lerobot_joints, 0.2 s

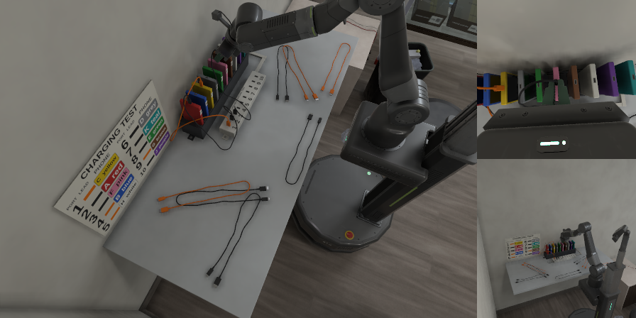R joints -14 39 77 -12 34 22, 714 76 196, 51 1 -86, 2 -100 0, 6. Torso joints 485. Base. Camera 289 785 991, 20 -41 -89, -90 -44 0
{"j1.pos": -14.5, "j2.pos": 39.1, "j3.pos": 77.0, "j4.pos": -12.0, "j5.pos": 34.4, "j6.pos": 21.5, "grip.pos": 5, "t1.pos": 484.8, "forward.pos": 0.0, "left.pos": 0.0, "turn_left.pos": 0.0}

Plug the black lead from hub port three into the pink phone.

{"j1.pos": -14.4, "j2.pos": 39.6, "j3.pos": 77.4, "j4.pos": -12.1, "j5.pos": 33.6, "j6.pos": 21.7, "grip.pos": 0, "t1.pos": 484.8, "forward.pos": 0.1, "left.pos": -0.1, "turn_left.pos": 0.0}
